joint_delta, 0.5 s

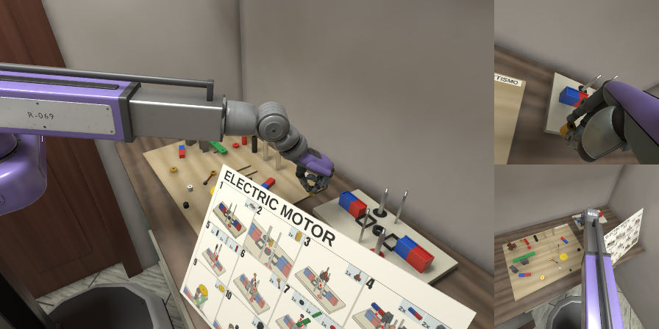R joints 28 82 154 3 -46 -3, 711 -332 111, 0 1 -100, 90 -44 0, 2, tips 15 39 121, 24 62 123, 6 50 121, -8 29 64, -17 31 56. Torso joints 696. Base. Camera 285 -751 584, 41 72 -57, 86 -51 -3

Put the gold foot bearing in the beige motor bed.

R531503629396495669498t502512495i498489497m500500500r500500499l501500501 B500500500
